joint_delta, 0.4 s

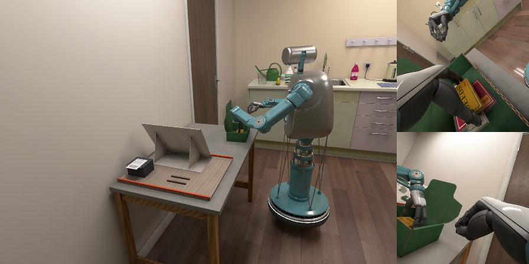R joints -15 40 6 118 108 -24 -48, 441 -241 137, 47 61 -64, 72 16 68, 0, tips 13 40 123, 22 48 125, 4 50 125. L joints 53 13 -52 79 67 -72 -46, 486 -4 47, 0 0 -100, -1 100 0, 91, tips 15 6 125, 21 -100 125, 4 -100 125. Torso joints 281. Base. Camera 186 1810 771, 32 -87 -37, -95 -32 -6

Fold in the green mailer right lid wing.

R694445449317595367483541t501476500i502529501m500521501 L530514515574510446568501t500500500i500500500m500500500 B500500500
